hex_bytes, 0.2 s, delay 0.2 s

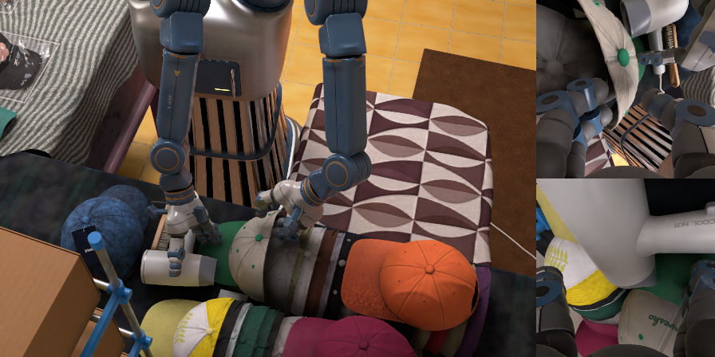R -182 1381 700, 16 78 -60, 43 49 76, 115, tips 0 -72 116, 15 71 118, -15 70 117. L -14 1313 737, -63 78 -3, -73 -57 37, 29, tips 0 27 116, 15 -25 117, -15 -25 117. Camera 2216, -2 84 54, 100 2 0

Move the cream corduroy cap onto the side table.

7E27E07C48008008000008008008007FF7FC7F48008008008028438657D27FF802CA78007C97FF80082B80B80082A80B
